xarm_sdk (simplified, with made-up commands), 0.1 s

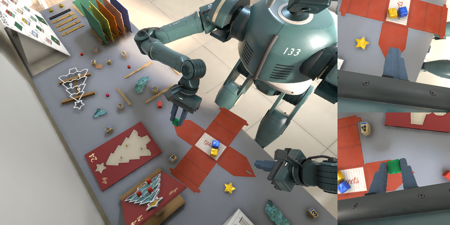R 433 -124 80, 47 5 -88, 13 -99 1, 25. L 391 184 112, 5 -62 -79, -100 -6 -1, 0. Base. Camera 713 161 816, -33 -38 -86, -69 73 -6
right.set_servo_cartesian([433.2, -124.4, 80.2, 179.3, -28.2, 7.6])
right.set_gripper_position(191)
left.set_servo_cartesian([391.2, 183.9, 111.7, -179.5, -38.2, -86.6])
left.set_gripper_position(0)
base.move(0.0, 0.0, 0.0)

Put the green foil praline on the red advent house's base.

right.set_servo_cartesian([423.4, -76.2, 75.2, 179.3, -28.2, 10.1])
right.set_gripper_position(182)
left.set_servo_cartesian([391.3, 184.0, 111.7, -179.6, -38.1, -86.5])
left.set_gripper_position(16)
base.move(-0.1, -0.1, 0.0)
